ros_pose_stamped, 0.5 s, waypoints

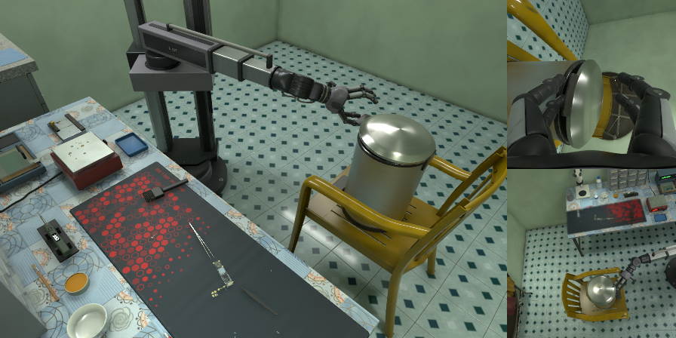R 480 785 797, 2 94 -34, 8 34 94, 77, tips 18 -47 147, 18 46 147, -18 46 147, -18 -47 147. Camera 1501 386 1457, -74 1 -68, 1 100 0
pose: {position: {x: 0.4802, y: 0.7850, z: 0.7966}, orientation: {x: -0.038, y: -0.819, z: -0.573, w: 0.011}}
gripper: {position: 0.0769}
thumb: {thumb_x: 0.0184, thumb_y: -0.0467, thumb_z: 0.1468}
index: {index_x: 0.0184, index_y: 0.0462, index_z: 0.1470}
middle: {middle_x: -0.0184, middle_y: 0.0462, middle_z: 0.1465}
ring: {ring_x: -0.0184, ring_y: -0.0474, ring_z: 0.1466}

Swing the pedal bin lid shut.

pose: {position: {x: 0.4747, y: 0.7826, z: 0.7806}, orientation: {x: -0.022, y: -0.841, z: -0.541, w: 0.002}}
gripper: {position: 0.0762}
thumb: {thumb_x: 0.0184, thumb_y: -0.0465, thumb_z: 0.1468}
index: {index_x: 0.0184, index_y: 0.0461, index_z: 0.1470}
middle: {middle_x: -0.0184, middle_y: 0.0465, middle_z: 0.1465}
ring: {ring_x: -0.0184, ring_y: -0.0443, ring_z: 0.1466}
